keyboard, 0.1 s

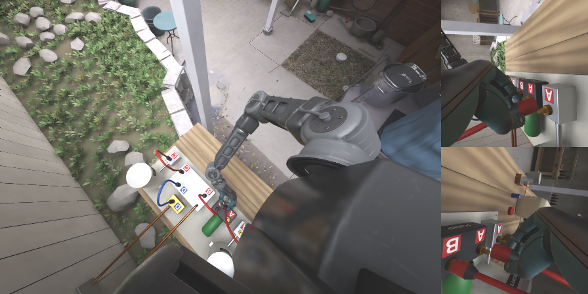R 27 829 -55, -21 57 -79, 98 10 -18, 16, tips 15 30 124, 23 63 125, 6 59 125, -10 43 55. L 184 831 -209, -74 66 -12, 16 -1 -99, 16, tips 15 -29 124, 23 -62 125, 6 -58 124, -10 -43 55. Base. Camera 1005, 0 95 31, 100 0 0

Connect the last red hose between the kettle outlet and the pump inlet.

R> d3 f2 s11 k3 e1 l1 x15 thumb 1 4 -2 index 0 -1 -1 middle 0 -1 -1 L> a11 f2 w1 k1 q1 j4 x15 thumb 0 -3 -2 index 0 1 -1 middle 0 2 -1
